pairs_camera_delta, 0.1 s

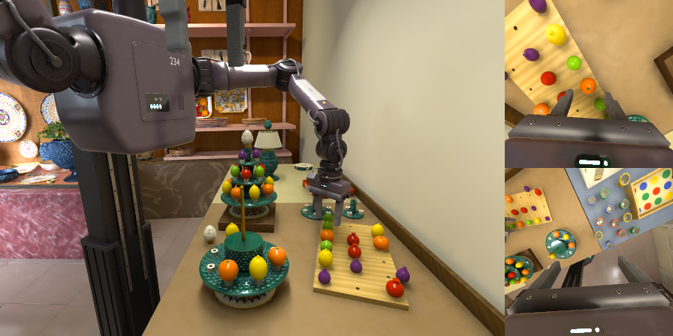R -47 -138 291, 2 97 25, -40 23 -89, 110. L 227 150 756, 3 97 24, -61 -18 77, 59. Base. Camera 1290, -2 -97 -25

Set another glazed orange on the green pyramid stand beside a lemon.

R: position x=+0 y=+1 z=-1 rotation rx=+0.0 ry=+0.0 rz=-0.1 | L: position x=+0 y=-1 z=-2 rotation rx=+0.0 ry=+0.0 rz=+0.1 | base forward=+0 left=+0 turn_left=+0.0
